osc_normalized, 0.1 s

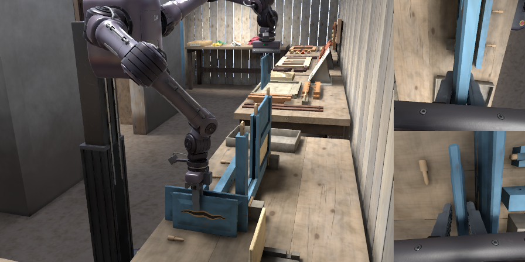R 370 -232 93, 1 -10 -99, 0 99 -10, 23. L 499 332 448, 0 0 -100, -100 0 0, 18. Base. Camera 725 -1276 692, -30 90 -30, 95 31 -3

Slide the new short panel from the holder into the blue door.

[-0.006, 0.008, 0.064, 0.000, 0.000, 0.000, 0.58, 0.000, 0.000, 0.000, 0.000, 0.000, 0.000, 1.00, 0.000, 0.000, 0.000]
